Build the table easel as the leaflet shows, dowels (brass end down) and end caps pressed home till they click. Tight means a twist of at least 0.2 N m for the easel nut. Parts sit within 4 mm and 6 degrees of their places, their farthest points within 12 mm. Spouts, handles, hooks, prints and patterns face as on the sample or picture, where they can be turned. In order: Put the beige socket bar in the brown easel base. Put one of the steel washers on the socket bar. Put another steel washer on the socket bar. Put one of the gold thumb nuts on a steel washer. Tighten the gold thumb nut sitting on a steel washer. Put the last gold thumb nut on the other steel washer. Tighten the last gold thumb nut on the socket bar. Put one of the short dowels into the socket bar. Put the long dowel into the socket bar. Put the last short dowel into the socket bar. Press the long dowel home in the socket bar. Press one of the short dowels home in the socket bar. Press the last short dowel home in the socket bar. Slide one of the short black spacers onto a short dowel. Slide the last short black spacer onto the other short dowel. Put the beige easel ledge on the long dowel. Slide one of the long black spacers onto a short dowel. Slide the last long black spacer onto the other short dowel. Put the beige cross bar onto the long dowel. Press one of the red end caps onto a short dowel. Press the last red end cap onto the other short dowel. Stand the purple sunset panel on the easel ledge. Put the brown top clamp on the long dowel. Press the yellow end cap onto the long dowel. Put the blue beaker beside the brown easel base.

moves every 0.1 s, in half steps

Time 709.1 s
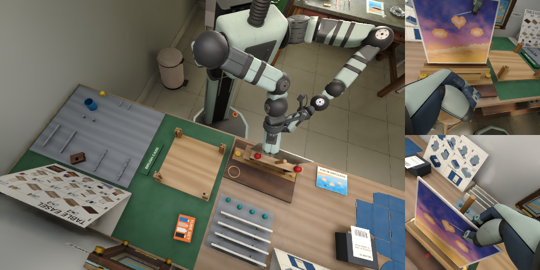C566 R578671312535593509474519405000t513531604i518542605m505541604r490540601e511590351 L594697353425559530513469594000t518463568i514460605m505463563r492466556e674624407

L515482495527478512500
L515482495527478512500
L518482495530478512500
L518482495530480512500
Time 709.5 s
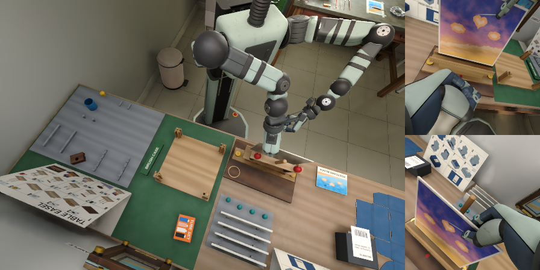C566 R578671312535593509474519405000t513531604i518542605m505541604r490540601e511590351 L597693351416546528502450587000t518463568i514460605m505463563r492466556e676623410

L515482495529480510500
L515482495529478510500e507502513
L514482497529478510500e507504513
L514484497529478510500
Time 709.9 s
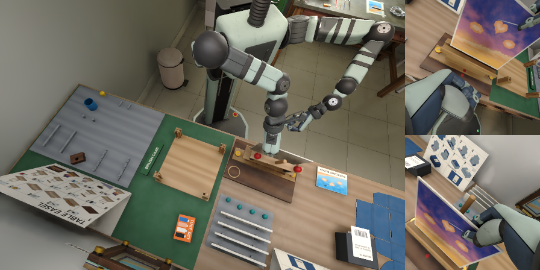C566 R578671312535593509474519405000t513531604i518542605m505541604r490540601e511590351 L600689350409535524495435576000t518463568i514460605m505463563r492466556e677623413

L515482495529478510500
L515482495527478512500
L514482497527480512500
L516482498529480510500
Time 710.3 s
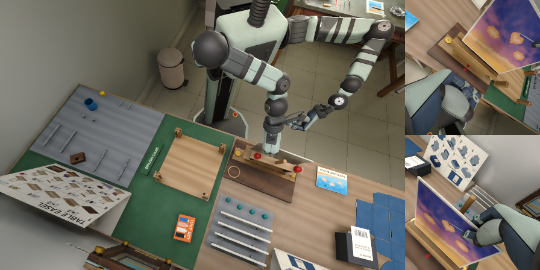C566 R578671312535593509474519405000t513531604i518542605m505541604r490540601e511590351 L604685348404523514490420559000t518463568i514460605m505463563r492466556e678623415

L516482498529478510500
L514482497529478510500
L514482497529478510500
L514480497529480510500
